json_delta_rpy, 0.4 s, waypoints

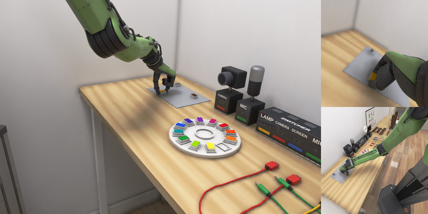R 490 -427 870, 8 7 -99, 64 -77 0, 14, tips 15 26 124, 15 66 125, 7 44 68, -10 40 60. Base. Camera -524 -526 1245, 91 9 -41, 12 -99 3

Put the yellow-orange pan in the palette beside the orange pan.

{"arm": {"position": {"x": -4.4, "y": -5.6, "z": 15.0}, "rotation": {"roll": -0.7, "pitch": -0.1, "yaw": -0.1}, "grip": 0.00, "thumb": {"thumb_x": 1.2, "thumb_y": 12.7, "thumb_z": -3.3}, "index": {"index_x": 2.5, "index_y": -12.0, "index_z": -3.4}, "middle": {"middle_x": 0.1, "middle_y": 0.0, "middle_z": -3.9}, "ring": {"ring_x": 0.0, "ring_y": 1.0, "ring_z": -2.6}}}
